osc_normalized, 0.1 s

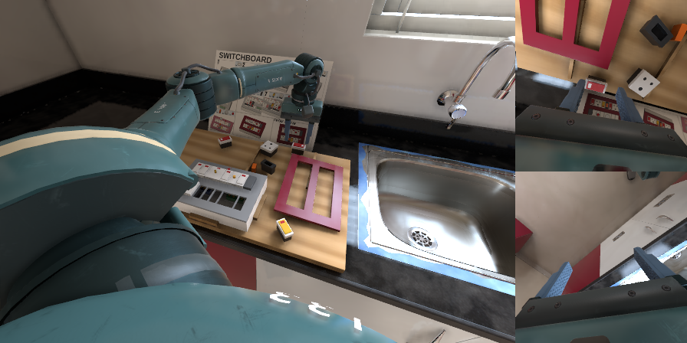R 390 -546 301, 0 0 -100, 0 100 0, 110. L 559 388 87, -1 -1 -100, -53 85 0, 55. Base. Head 47 43. Camera 86 61 469, 49 54 -69, 74 -68 0

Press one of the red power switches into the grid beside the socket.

[0.000, 0.000, 0.000, 0.000, 0.000, 0.000, -1.00, 0.016, 0.002, -0.011, -0.002, -0.003, -0.007, 0.00, 0.000, 0.000, 0.000, 0.000, 0.000]
